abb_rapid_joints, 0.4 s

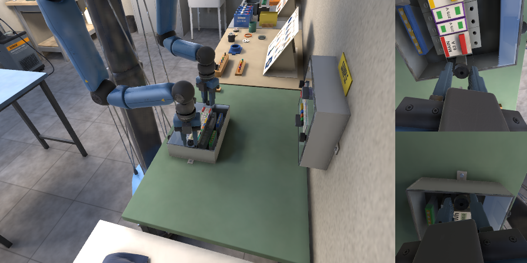R joints -30 0 103 0 -103 75, 386 -42 95, 0 0 -100, -71 -70 0, 31. L joints -7 -29 127 0 -98 -75, 253 193 95, 0 0 -100, -99 -13 0, 31. Torso joints 832. Base. Camera 925 -434 738, -58 47 -67, 68 73 -8
T_ROB_R: MoveAbsJ [-29.7,-0.3,103.4,-0.1,-103.1,74.8], vmax, fine, tool0;
T_ROB_R: g_MoveTo 31.4;
T_ROB_L: MoveAbsJ [-7.3,-29.3,127.2,0.1,-97.8,-75.0], vmax, fine, tool0;
T_ROB_L: g_MoveTo 30.7;
Set_torso [831.6];
Set_base [0.0,0.0,0.0];

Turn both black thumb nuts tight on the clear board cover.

T_ROB_R: MoveAbsJ [-29.7,-0.4,103.4,-0.1,-102.9,24.1], vmax, fine, tool0;
T_ROB_L: MoveAbsJ [-7.6,-29.5,127.3,0.0,-97.6,-24.0], vmax, fine, tool0;
